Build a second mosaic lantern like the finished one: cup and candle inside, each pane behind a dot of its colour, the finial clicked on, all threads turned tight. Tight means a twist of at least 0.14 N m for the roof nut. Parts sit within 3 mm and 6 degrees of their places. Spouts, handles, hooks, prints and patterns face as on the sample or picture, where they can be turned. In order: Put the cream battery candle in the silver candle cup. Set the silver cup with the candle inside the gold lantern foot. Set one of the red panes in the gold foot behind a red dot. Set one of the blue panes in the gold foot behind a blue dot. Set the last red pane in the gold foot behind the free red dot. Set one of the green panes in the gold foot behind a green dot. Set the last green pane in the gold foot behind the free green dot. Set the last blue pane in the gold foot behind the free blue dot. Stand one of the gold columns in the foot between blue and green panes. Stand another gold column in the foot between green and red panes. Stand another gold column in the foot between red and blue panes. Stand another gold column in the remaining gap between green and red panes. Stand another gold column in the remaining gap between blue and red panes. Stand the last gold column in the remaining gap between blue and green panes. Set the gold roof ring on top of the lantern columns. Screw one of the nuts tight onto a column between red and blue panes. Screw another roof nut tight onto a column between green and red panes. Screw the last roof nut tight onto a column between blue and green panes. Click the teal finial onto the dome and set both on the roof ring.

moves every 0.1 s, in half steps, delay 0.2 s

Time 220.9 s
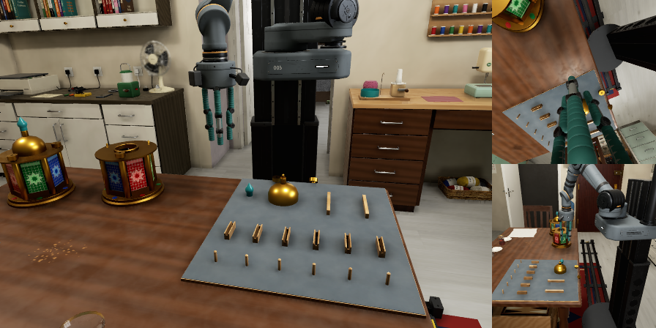C522 R481568465499600499486501599042e511444479

R540526511500464500500e502506497
R540528511500462500500
R542530512500462500500
R541528509500464500500
R541530509500464500500
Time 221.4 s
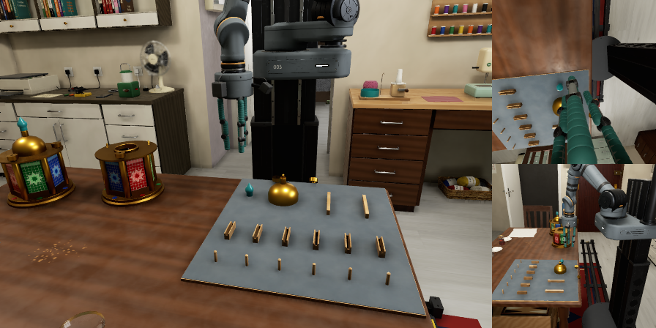C522 R492575467500600499453501588042e512447478

R540530511500464500500
R542530512500462500500
R542530512500462500500
R543532510500464500500
R541532509500464500500
